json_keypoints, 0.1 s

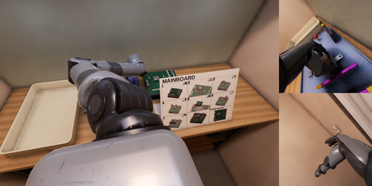R 513 -295 504, 79 61 -4, 61 -79 8, 96, tips 17 -13 122, 29 106 123, 6 107 125, -18 107 121. L 57 719 38, 0 0 -100, 100 -5 0, 66, tips 17 -7 124, 27 -89 125, 6 -89 125, -13 -40 66. Head 79 49. Camera 65 77 678, 13 64 -75, 98 -19 0
{"right": {"points": [418.2, -368.8, 509.2, 477.5, -249.8, 499.5, 548.6, -341.1, 508.4], "thumb": [16.8, -12.7, 121.9], "index": [29.1, 105.9, 123.5], "middle": [5.6, 107.0, 124.6], "ring": [-18.0, 106.8, 121.1]}, "left": {"points": [57.4, 718.7, 158.3, 100.1, 716.4, 38.3, 14.6, 720.7, 38.3], "thumb": [17.2, -6.7, 123.7], "index": [27.4, -88.7, 124.6], "middle": [5.6, -88.8, 124.6], "ring": [-13.1, -40.4, 65.7]}, "head": [1.377, 0.855]}

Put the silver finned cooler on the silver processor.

{"right": {"points": [418.1, -368.9, 509.1, 477.5, -250.0, 499.5, 548.5, -341.3, 508.4]}, "left": {"points": [56.7, 718.7, 155.4, 97.5, 716.7, 35.4, 15.9, 720.8, 35.4], "thumb": [17.2, -7.7, 123.7], "index": [27.5, -85.7, 124.6], "middle": [5.6, -86.9, 124.6], "ring": [-13.1, -40.4, 66.7]}, "head": [1.374, 0.856]}
